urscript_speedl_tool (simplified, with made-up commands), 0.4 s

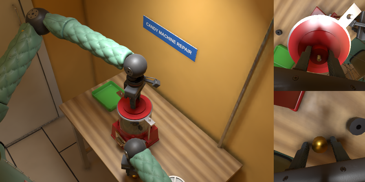R -2 1106 536, 0 100 0, 99 0 -15, 50. L -2 848 735, 0 100 0, -41 0 -91, 37. Base. Camera 1121, 0 73 69, 100 -1 0

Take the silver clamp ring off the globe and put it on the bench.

right: speedl(in_tool([0.001, -0.001, -0.052, 0.00, 0.00, 0.00]), a=5)
right: rq_move(65)
left: speedl(in_tool([-0.001, -0.002, -0.038, 0.00, 0.00, 0.00]), a=5)
left: rq_move(195)
set_base([0.000, 0.000, 0.000])
